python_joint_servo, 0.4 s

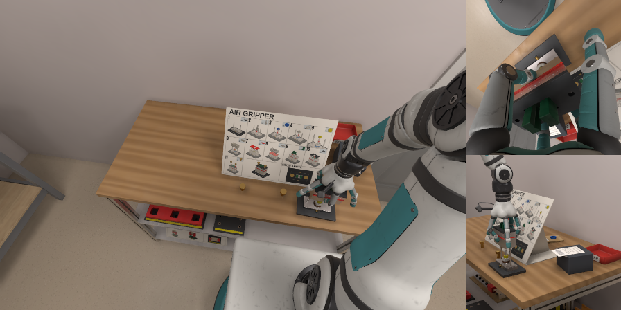R joints 12 16 136 0 28 -10, 410 -76 136, 0 0 -100, 100 -4 0, 45, tips 0 -32 146, 96 -31 142, 16 25 146, -16 25 146, -89 -29 145. Torso joints 782. Base. Camera 13 198 867, 56 9 -82, 16 -99 0
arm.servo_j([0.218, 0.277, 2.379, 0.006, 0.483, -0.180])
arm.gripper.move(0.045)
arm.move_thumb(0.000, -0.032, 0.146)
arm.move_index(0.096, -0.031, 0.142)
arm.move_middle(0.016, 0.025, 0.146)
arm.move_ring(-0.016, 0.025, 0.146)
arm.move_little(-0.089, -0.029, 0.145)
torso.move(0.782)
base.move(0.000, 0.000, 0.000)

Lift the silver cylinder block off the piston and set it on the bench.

arm.servo_j([0.217, 0.259, 2.375, 0.004, 0.508, -0.176])
arm.gripper.move(0.030)
arm.move_thumb(0.000, -0.002, 0.129)
arm.move_middle(0.008, -0.001, 0.133)
arm.move_ring(-0.009, -0.001, 0.133)
